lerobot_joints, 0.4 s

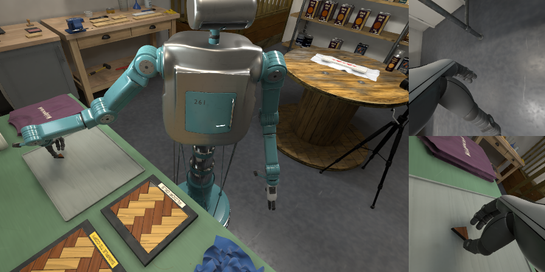R joints 4 38 56 53 -13 -102 112, 68 -713 851, 0 1 -100, -100 -3 0, 32, tips 15 23 125, 24 70 126, 6 71 125. L joints -15 14 0 55 1 -20 -1, 152 391 576, -34 24 -91, -94 -1 34, 96, tips 15 12 123, 21 -106 124, 4 -106 125. Torso joints 415. Base. Camera 871 -93 1680, -75 8 -66, 5 100 7
{"right_j1.pos": 3.5, "right_j2.pos": 38.1, "right_j3.pos": 56.0, "right_j4.pos": 52.7, "right_j5.pos": -13.4, "right_j6.pos": -101.9, "right_j7.pos": 112.2, "right_grip.pos": 34, "right_thumb_x.pos": 14.9, "right_thumb_y.pos": 23.0, "right_thumb_z.pos": 124.6, "right_index_x.pos": 23.8, "right_index_y.pos": 70.2, "right_index_z.pos": 125.6, "right_middle_x.pos": 6.2, "right_middle_y.pos": 70.6, "right_middle_z.pos": 125.3, "left_j1.pos": -15.1, "left_j2.pos": 14.1, "left_j3.pos": 0.0, "left_j4.pos": 55.0, "left_j5.pos": 0.6, "left_j6.pos": -19.9, "left_j7.pos": -0.5, "left_grip.pos": 100, "left_thumb_x.pos": 15.2, "left_thumb_y.pos": 12.0, "left_thumb_z.pos": 123.1, "left_index_x.pos": 21.2, "left_index_y.pos": -105.7, "left_index_z.pos": 124.2, "left_middle_x.pos": 4.1, "left_middle_y.pos": -106.2, "left_middle_z.pos": 125.3, "t1.pos": 414.6, "forward.pos": 0.0, "left.pos": 0.0, "turn_left.pos": 0.0}

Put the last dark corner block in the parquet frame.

{"right_j1.pos": 5.6, "right_j2.pos": 40.8, "right_j3.pos": 55.7, "right_j4.pos": 45.3, "right_j5.pos": -13.9, "right_j6.pos": -98.2, "right_j7.pos": 114.0, "right_grip.pos": 34, "right_thumb_x.pos": 14.7, "right_thumb_y.pos": 22.8, "right_thumb_z.pos": 124.6, "right_index_x.pos": 23.7, "right_index_y.pos": 69.7, "right_index_z.pos": 125.6, "right_middle_x.pos": 6.2, "right_middle_y.pos": 70.6, "right_middle_z.pos": 125.3, "left_j1.pos": -15.1, "left_j2.pos": 14.0, "left_j3.pos": 0.0, "left_j4.pos": 55.0, "left_j5.pos": 0.5, "left_j6.pos": -19.9, "left_j7.pos": -0.5, "left_grip.pos": 100, "left_thumb_x.pos": 15.2, "left_thumb_y.pos": 12.0, "left_thumb_z.pos": 123.1, "left_index_x.pos": 21.2, "left_index_y.pos": -105.7, "left_index_z.pos": 124.2, "left_middle_x.pos": 4.1, "left_middle_y.pos": -106.2, "left_middle_z.pos": 125.3, "t1.pos": 414.6, "forward.pos": 0.0, "left.pos": 0.0, "turn_left.pos": 0.0}
